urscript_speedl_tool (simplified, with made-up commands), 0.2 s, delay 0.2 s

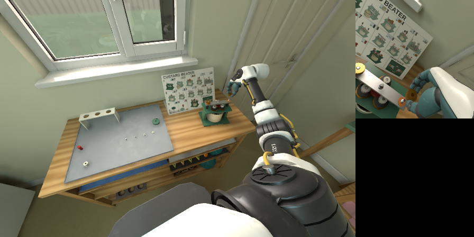R 349 472 643, 1 100 0, -20 0 98, 23, tips 16 27 124, 24 65 126, 7 64 126, -10 43 55, -22 42 51. Base. Head -25 48. Camera 1542, 0 75 67, 100 0 0

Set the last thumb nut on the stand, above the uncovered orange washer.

speedl(in_tool([0.002, 0.003, 0.026, 0.00, 0.00, 0.00]), a=5)
rq_move(233)
set_thumb([0.000, 0.000, 0.000])
set_index([0.000, 0.000, 0.000])
set_middle([0.000, 0.000, 0.000])
set_ring([0.000, 0.000, 0.000])
set_little([0.000, 0.000, 0.000])
set_base([0.000, 0.000, 0.00])
set_head([0.00, 0.00])
